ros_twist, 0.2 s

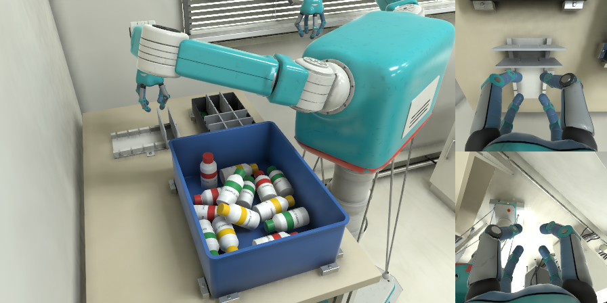R 381 -275 219, -2 -2 -100, -62 -79 3, 42, tips 0 -28 123, 27 0 123, 0 28 123, -28 0 123. L 519 355 136, 0 1 -100, -96 -27 0, 42, tips 0 28 123, 28 0 123, 0 -28 123, -28 0 123. Base. Camera -313 923 693, 54 -58 -60, -74 -68 -1

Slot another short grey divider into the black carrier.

right_twist: {linear: {x: 0.000, y: 0.000, z: 0.000}, angular: {x: 0.00, y: 0.00, z: 0.00}}
right_gripper: {position: 0.042}
right_thumb: {thumb_x: 0.000, thumb_y: 0.000, thumb_z: 0.000}
right_index: {index_x: 0.000, index_y: 0.000, index_z: 0.000}
right_middle: {middle_x: 0.000, middle_y: 0.000, middle_z: 0.000}
right_ring: {ring_x: 0.000, ring_y: 0.000, ring_z: 0.000}
left_twist: {linear: {x: -0.007, y: -0.019, z: -0.050}, angular: {x: 0.00, y: 0.00, z: 0.00}}
left_gripper: {position: 0.032}
left_thumb: {thumb_x: 0.000, thumb_y: -0.026, thumb_z: -0.001}
left_index: {index_x: -0.028, index_y: 0.000, index_z: -0.003}
left_middle: {middle_x: 0.000, middle_y: 0.032, middle_z: 0.000}
left_ring: {ring_x: 0.024, ring_y: 0.000, ring_z: 0.000}
cmd_vel: {linear: {x: 0.000, y: 0.000}, angular: {z: 0.00}}
